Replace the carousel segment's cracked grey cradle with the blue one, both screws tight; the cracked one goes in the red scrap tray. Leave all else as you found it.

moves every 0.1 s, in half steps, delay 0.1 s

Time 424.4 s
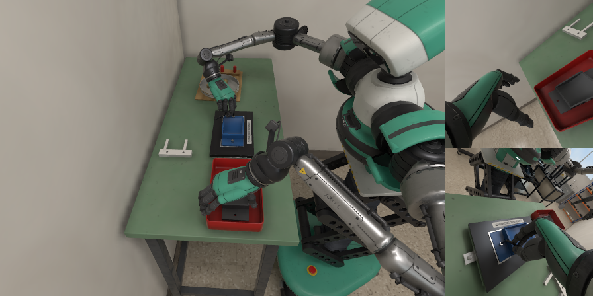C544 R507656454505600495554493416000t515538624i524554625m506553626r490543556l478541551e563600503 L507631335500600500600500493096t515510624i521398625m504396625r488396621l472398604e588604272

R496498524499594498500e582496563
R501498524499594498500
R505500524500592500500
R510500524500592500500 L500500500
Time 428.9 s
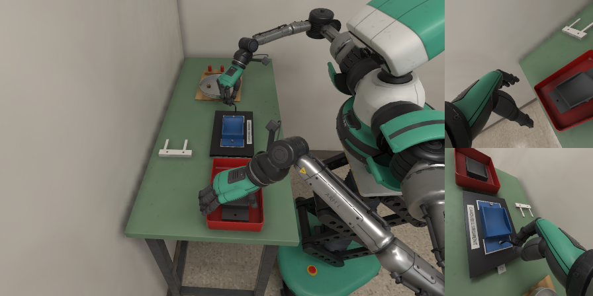C544 R509652464499600494441494419000t515538624i524553625m507553626r490543556l478541551e597599523 L507631335500600500600500493096t515510624i521398625m504396625r488396621l472398604e588604272

R490498476498392501500e399500462
R497500470498384501500e390494447
R501500470500384500500t502516494i499494498m499491495
R508498470501384502500
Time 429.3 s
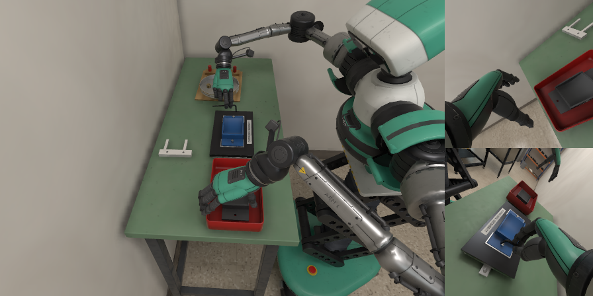C544 R508652460503600493510493401000t515538624i524553625m507553626r490543556l478541551e581599517 L507631335500600500600500493096t515510624i521398625m504396625r488396621l472398604e588604272

R516502472502382499500e412498423
R521502479502382499500e421486420
R524500482503386501500e443486432
R523498489503408501500e463488451
